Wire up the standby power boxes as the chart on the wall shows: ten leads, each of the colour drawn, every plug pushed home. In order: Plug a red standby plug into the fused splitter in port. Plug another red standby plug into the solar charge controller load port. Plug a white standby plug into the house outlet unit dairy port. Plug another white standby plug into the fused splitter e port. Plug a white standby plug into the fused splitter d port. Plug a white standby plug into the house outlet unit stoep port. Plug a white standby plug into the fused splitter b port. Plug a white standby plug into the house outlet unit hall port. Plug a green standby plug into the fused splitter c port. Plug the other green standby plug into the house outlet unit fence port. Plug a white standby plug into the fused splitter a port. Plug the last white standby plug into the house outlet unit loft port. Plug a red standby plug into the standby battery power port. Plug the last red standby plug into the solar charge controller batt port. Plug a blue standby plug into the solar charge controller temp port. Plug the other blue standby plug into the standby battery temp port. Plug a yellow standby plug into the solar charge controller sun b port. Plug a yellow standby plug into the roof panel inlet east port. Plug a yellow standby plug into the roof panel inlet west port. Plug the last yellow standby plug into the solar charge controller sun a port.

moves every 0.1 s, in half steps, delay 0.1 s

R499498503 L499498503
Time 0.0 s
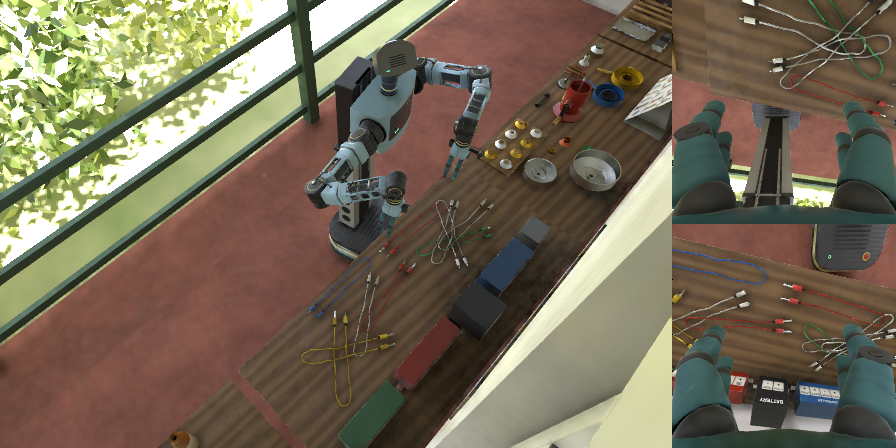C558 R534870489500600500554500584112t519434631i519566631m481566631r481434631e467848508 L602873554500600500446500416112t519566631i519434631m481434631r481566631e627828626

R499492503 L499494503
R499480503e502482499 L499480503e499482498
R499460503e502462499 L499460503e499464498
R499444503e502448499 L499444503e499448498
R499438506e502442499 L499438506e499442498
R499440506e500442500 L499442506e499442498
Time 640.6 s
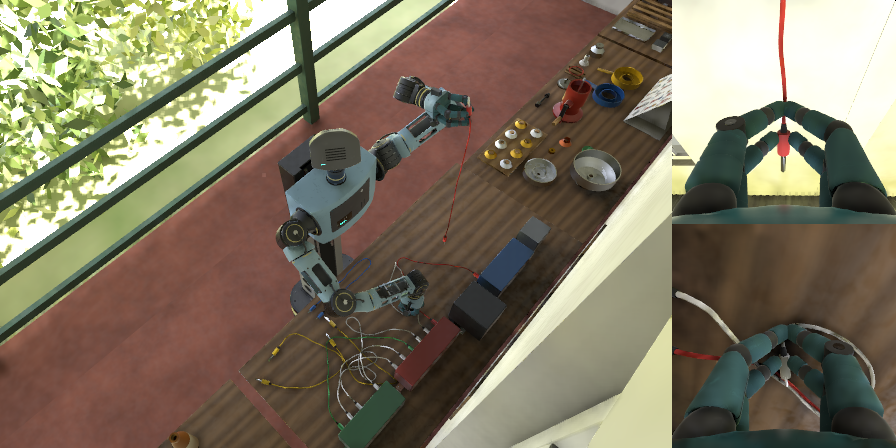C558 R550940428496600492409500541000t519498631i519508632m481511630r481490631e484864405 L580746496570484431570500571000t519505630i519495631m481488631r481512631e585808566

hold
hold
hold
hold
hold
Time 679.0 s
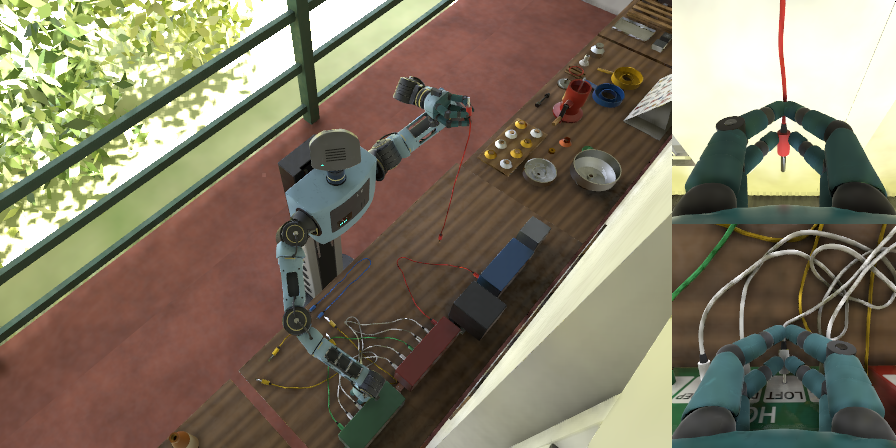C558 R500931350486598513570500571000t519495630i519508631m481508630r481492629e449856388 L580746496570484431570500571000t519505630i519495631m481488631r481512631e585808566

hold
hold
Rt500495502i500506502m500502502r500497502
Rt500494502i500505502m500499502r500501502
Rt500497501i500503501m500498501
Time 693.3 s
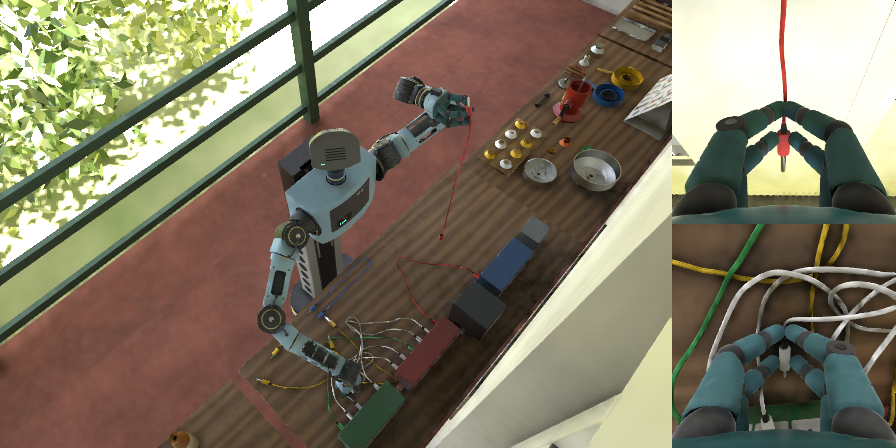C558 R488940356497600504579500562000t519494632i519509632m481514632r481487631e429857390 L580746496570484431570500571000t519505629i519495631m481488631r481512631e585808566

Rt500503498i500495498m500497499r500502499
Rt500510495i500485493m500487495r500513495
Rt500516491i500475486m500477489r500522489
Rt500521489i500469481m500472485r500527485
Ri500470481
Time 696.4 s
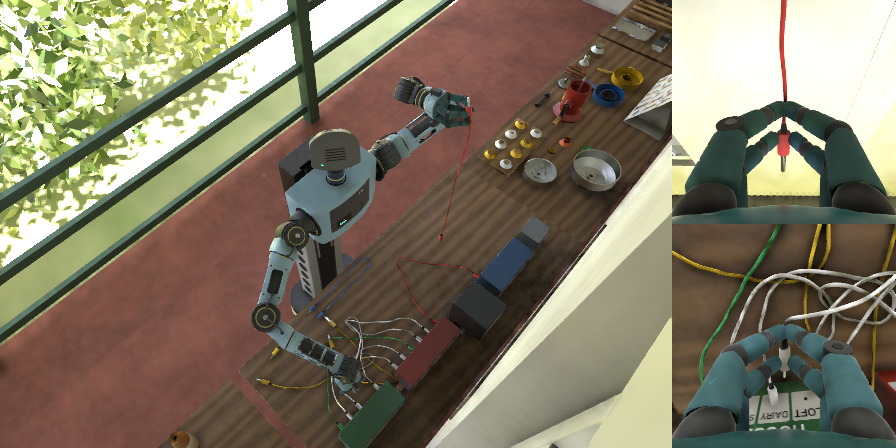C558 R488929355497600504579500562000t519496631i519507632m481511631r481490631e426853389 L580746496570484431570500571000t519505629i519495631m481488631r481512631e585808566

R520504494500492500500
R530506492499486498500
R535506491499480498500
R538506489499478498500
R535506488500480500500
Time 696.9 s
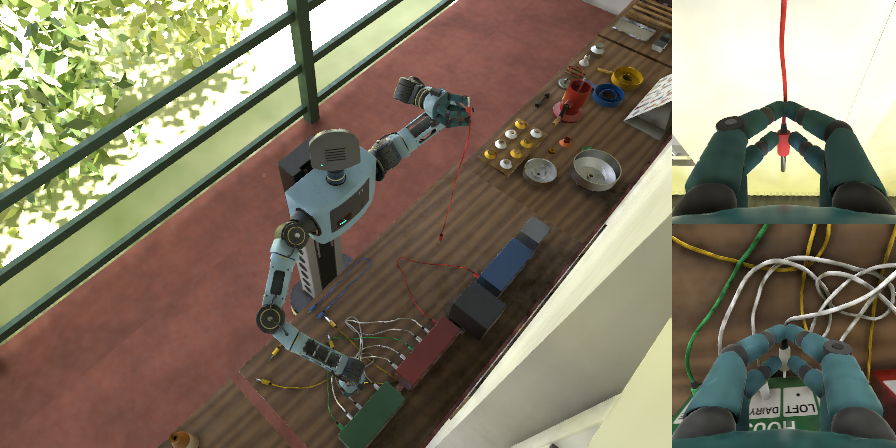C558 R492930354497600504575499567000t519496631i519507632m481511631r481490631e430854389 L580746496570484431570500571000t519505629i519495631m481488631r481512631e585808566

R530506487498486501500e540504495
R524504489
R518504491497496499500
hold
R505500497
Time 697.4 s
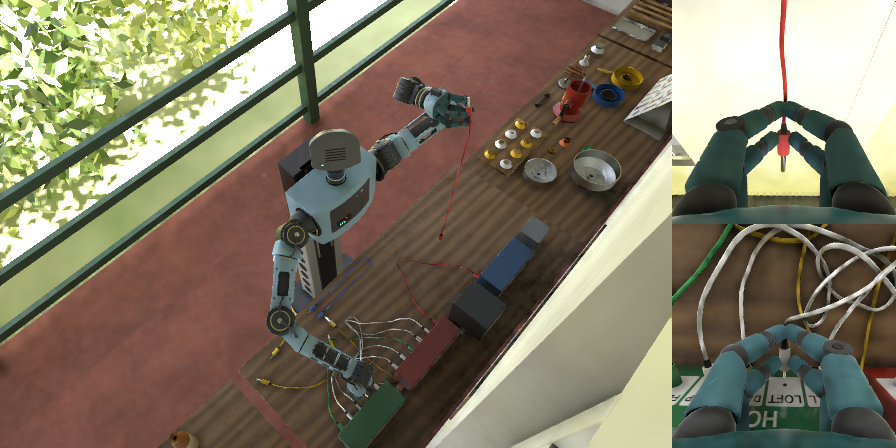C558 R498931351496600504568500573000t519496631i519507632m481511631r481490631e437856388 L580746496570484431570500571000t519505629i519495631m481488631r481512631e585808566

hold
hold
hold
R503500501503504501500
R506498498504506502500
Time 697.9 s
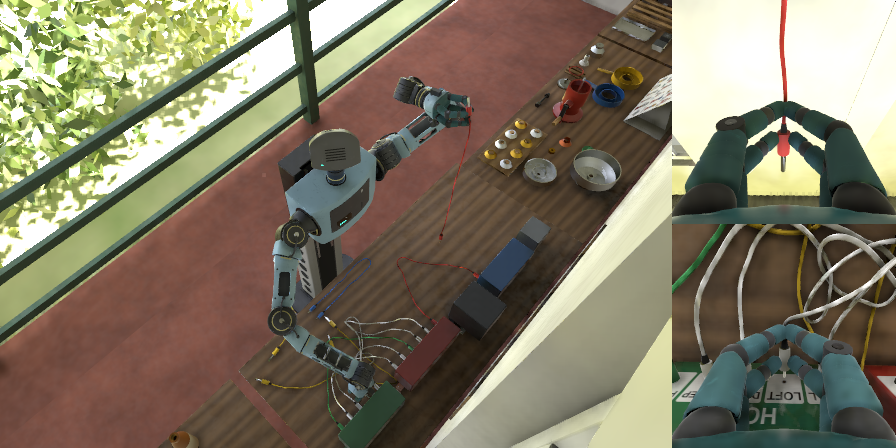C558 R499931350497600503568500574000t519496631i519507632m481511631r481490631e438856388 L580746496570484431570500571000t519505629i519495631m481488631r481512631e585808566

R507498496
R507498496
R507498496
R506498494
R506498494
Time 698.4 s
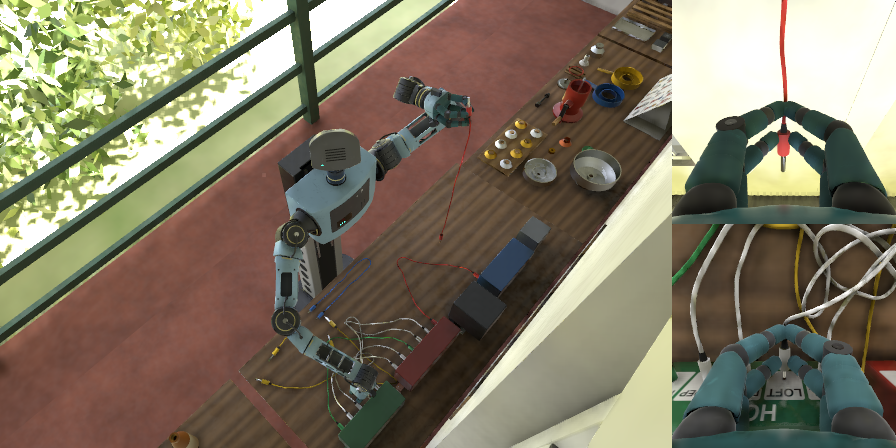C558 R501931349496600505569499572000t519496631i519507632m481511631r481490631e441856388 L580746496570484431570500571000t519505629i519495631m481488631r481512631e585808566

R506500494
hold
hold
R500498500
hold
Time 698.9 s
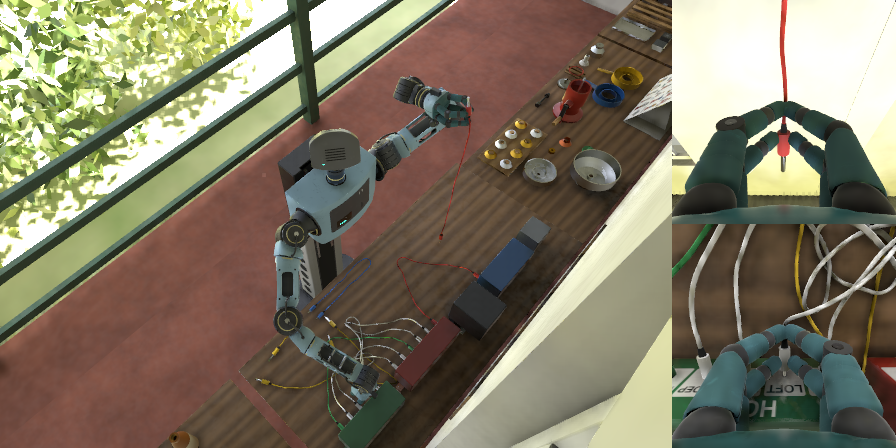C558 R502932349496600505569499572000t519496631i519507632m481511631r481490631e443857388 L580746496570484431570500571000t519505629i519495631m481488631r481512631e585808566

hold
hold
hold
hold
hold
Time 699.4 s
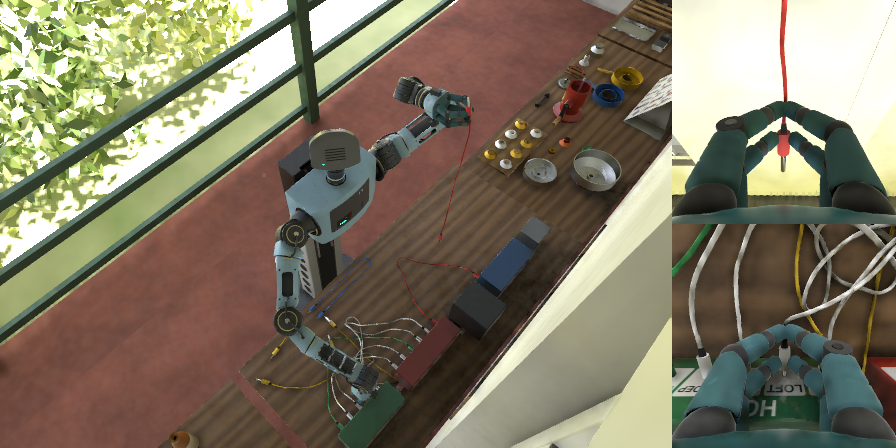C558 R502931349496600505569500572000t519496631i519507632m481511631r481490631e443857388 L580746496570484431570500571000t519505629i519495631m481488631r481512631e585808566

hold
hold
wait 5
R503498498
R505498497
R506498494
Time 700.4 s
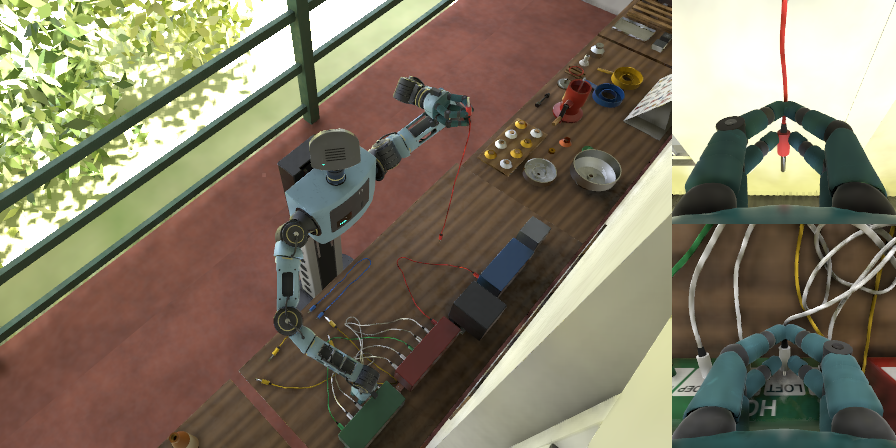C558 R502931348496600505569500572000t519496631i519507632m481511631r481490631e443857388 L580746496570484431570500571000t519505629i519495631m481488631r481512631e585808566

R507500493
hold
hold
hold
hold
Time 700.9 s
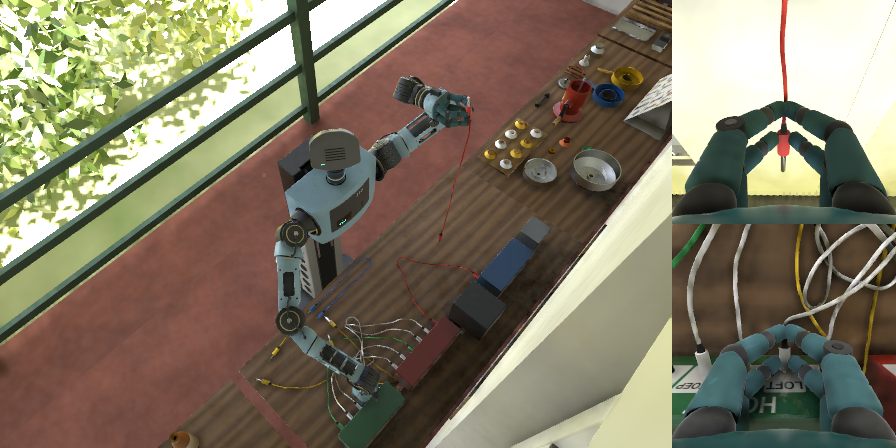C558 R502932348496600505569500572000t519496631i519507632m481511631r481490631e445857388 L580746496570484431570500571000t519505629i519495631m481488631r481512631e585808566

hold
hold
R502498499i500471482
R500498500t500512492i500479487m500480490r500519490
Rt500499497i500495495m500494497r500505497
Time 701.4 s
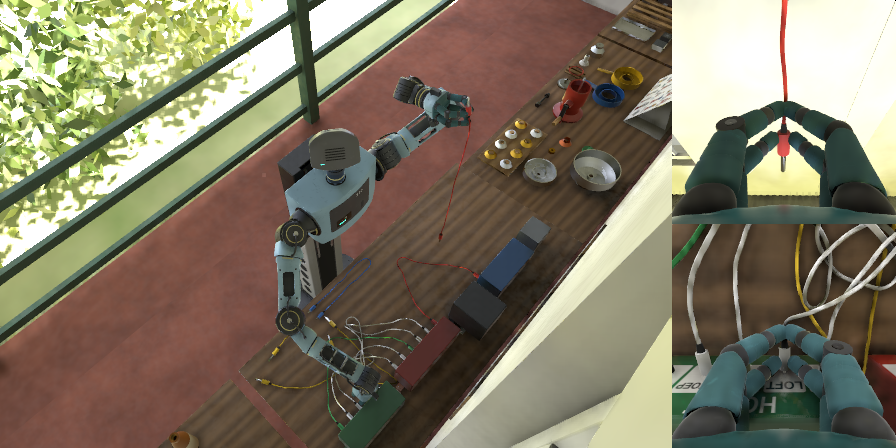C558 R503932348496600505569500572000t519496631i519507632m481511631r481490631e445857388 L580746496570484431570500571000t519505629i519495631m481488631r481512631e585808566

R498500501t500489500i500508499m500504500r500495500
R496502505497502499500t500489500i500510499m500505500r500494500
R491504508495502496500t500491501i500510501m500505500
R487504513493502493500i500505500m500503500
R486504514493502493500t500499500m500501500r500499500
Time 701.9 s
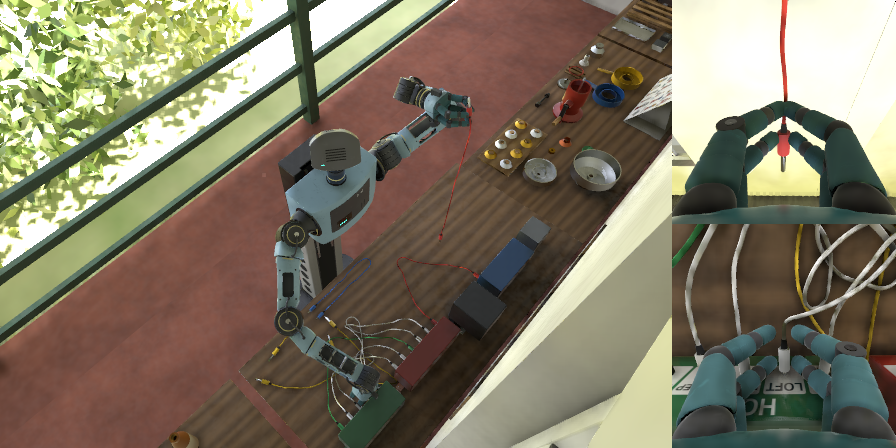C558 R502932348497600503570500572015t519484631i519516631m481516631r481484631e443857388 L580746496570484431570500571000t519505629i519495631m481488631r481512631e585808566

R489502509494500494500
R494502506
R498500504499500498500
Ri500500501
hold
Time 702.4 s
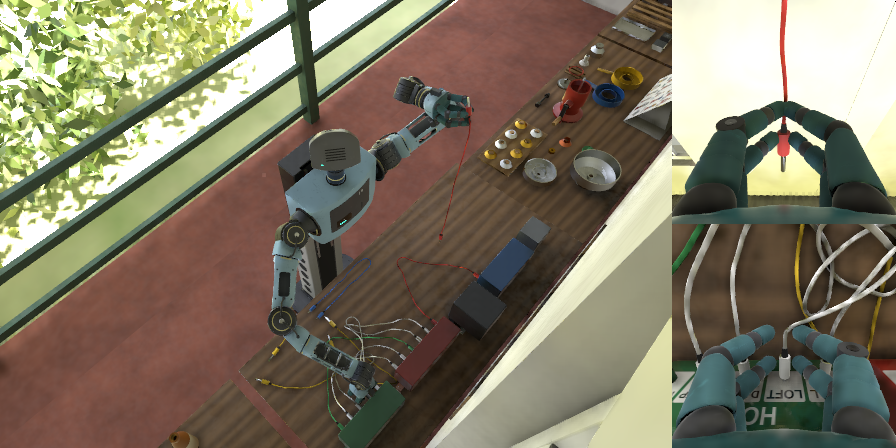C558 R501933349500600500570500571016t519484631i519516630m481517631r481483631e438857388 L580746496570484431570500571000t519505629i519495631m481488631r481512631e585808566

hold
hold
hold
hold
hold
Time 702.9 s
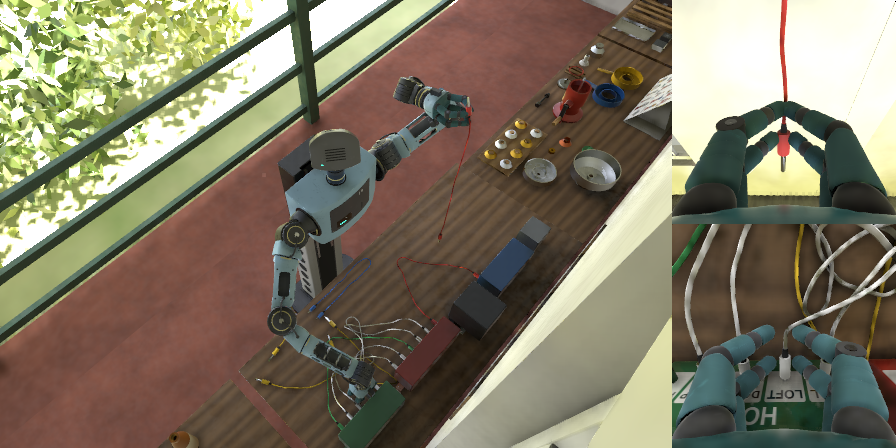C558 R501933349500600500570500571016t519484631i519516631m481517631r481483631e438857388 L580746496570484431570500571000t519505629i519495631m481488631r481512631e585808566

hold
hold
hold
hold
hold
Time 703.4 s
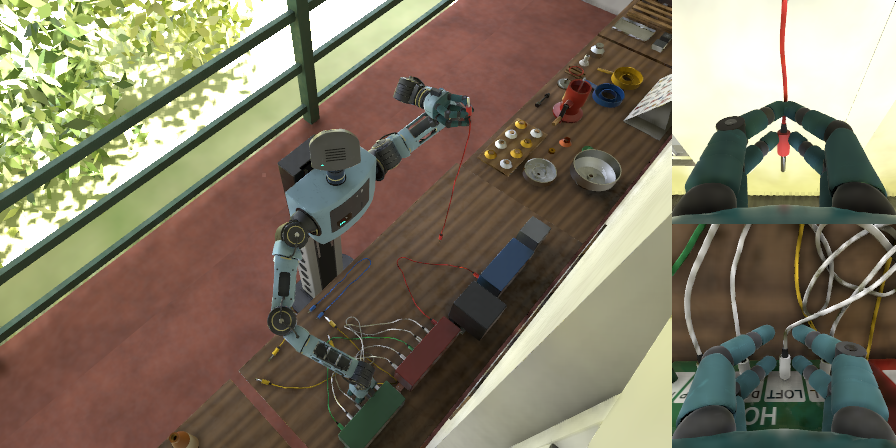C558 R501933349500600500570500571016t519484631i519516631m481517631r481483631e438857388 L580746496570484431570500571000t519505629i519495631m481488631r481512631e585808566

hold
Ri500498500
Rt500504500i500495500m500496500r500504500
Ri500495500
Rt500504500i500495500m500496500r500504500
Rt500504500i500494500m500496500r500504500
Rt500504500i500494500m500495500r500499500
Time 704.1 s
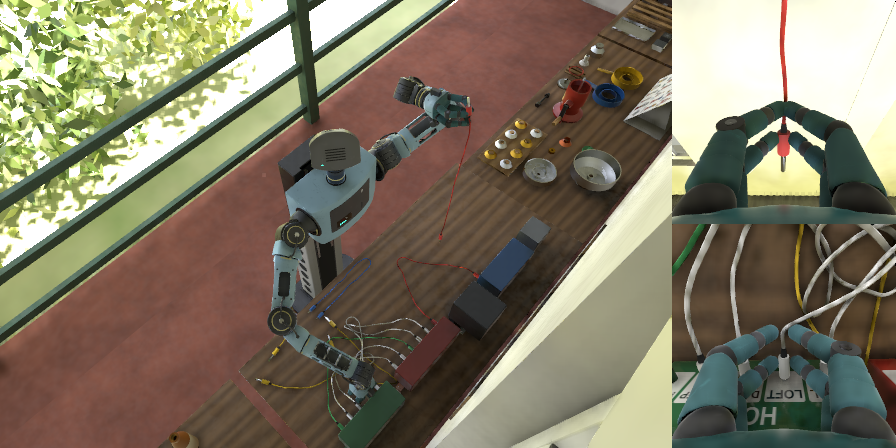C558 R501933350500600500570500571008t519487631i519511631m481513631r481486631e438857388 L580746496570484431570500571000t519505629i519495631m481488631r481512631e585808566

Rt500504500i500494500m500501500r500499500
Rt500505500i500493499m500501500
Rt500506500i500493499
Rt500504500i500492499
Rt500511494i500482491m500484493r500515494
